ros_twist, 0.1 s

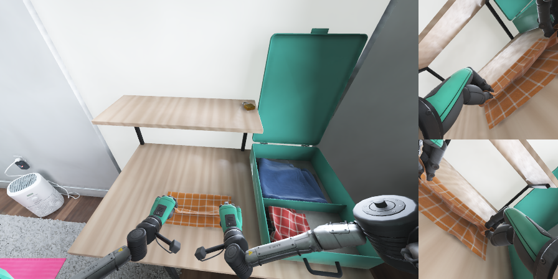R 408 -16 41, 47 1 -88, 87 18 46, 0, tips 13 49 121, 22 54 125, 4 56 124, -12 50 122, -28 52 110. L 418 191 39, 47 -2 -88, -87 18 -47, 0, tips 13 -43 125, 20 -52 126, 2 -47 125, -12 -47 122, -28 -49 109. Base. Head 6 37. Camera 98 9 674, 77 8 -63, 11 -99 0

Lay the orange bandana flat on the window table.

right_twist: {linear: {x: 0.000, y: 0.000, z: 0.000}, angular: {x: 0.00, y: 0.00, z: 0.00}}
right_gripper: {position: 0.000}
right_thumb: {thumb_x: 0.000, thumb_y: 0.000, thumb_z: 0.000}
right_index: {index_x: 0.000, index_y: 0.000, index_z: 0.000}
right_middle: {middle_x: 0.000, middle_y: 0.000, middle_z: 0.000}
right_ring: {ring_x: 0.000, ring_y: 0.000, ring_z: 0.000}
right_little: {little_x: 0.000, little_y: 0.000, little_z: 0.000}
left_twist: {linear: {x: 0.000, y: 0.000, z: 0.000}, angular: {x: 0.00, y: 0.00, z: 0.00}}
left_gripper: {position: 0.000}
left_thumb: {thumb_x: 0.000, thumb_y: 0.000, thumb_z: 0.000}
left_index: {index_x: 0.000, index_y: 0.000, index_z: 0.000}
left_middle: {middle_x: 0.000, middle_y: 0.000, middle_z: 0.000}
left_ring: {ring_x: 0.000, ring_y: 0.000, ring_z: 0.000}
left_little: {little_x: 0.000, little_y: 0.000, little_z: 0.000}
cmd_vel: {linear: {x: 0.000, y: 0.000}, angular: {z: 0.00}}
head: {pan: 0.00, tilt: 0.00}
